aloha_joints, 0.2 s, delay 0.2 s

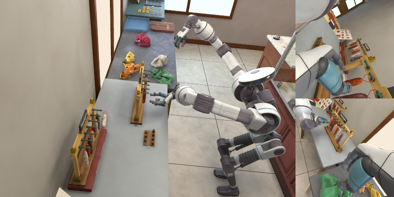R joints -23 103 96 78 111 -95 -30, 655 -604 344, 1 0 -100, 77 64 0, 37, tips 22 29 153, 30 87 155, 6 86 154. L joints 147 10 -122 100 36 -111 -134, 874 11 178, 100 2 7, 1 -98 20, 27, tips 21 -24 153, 22 -91 155, 9 -52 90. Torso joints 279. Base. Camera 913 1463 1332, 0 -78 -62, -100 -6 8
[2.568, 0.168, -2.136, 1.746, 0.626, -1.939, -2.340, 0.23, 0.021, -0.024, 0.153, 0.022, -0.091, 0.155, 0.009, -0.052, 0.090, -0.406, 1.805, 1.678, 1.361, 1.946, -1.661, -0.526, 0.31, 0.022, 0.029, 0.153, 0.030, 0.087, 0.155, 0.006, 0.086, 0.154, 0.279, 0.000, 0.000, 0.000]

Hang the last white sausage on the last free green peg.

[2.515, 0.203, -2.028, 1.727, 0.610, -1.973, -2.122, 0.26, 0.021, -0.023, 0.153, 0.022, -0.093, 0.155, 0.009, -0.054, 0.092, -0.406, 1.805, 1.678, 1.361, 1.945, -1.661, -0.525, 0.31, 0.022, 0.029, 0.153, 0.030, 0.087, 0.155, 0.006, 0.086, 0.154, 0.279, 0.000, 0.000, 0.000]
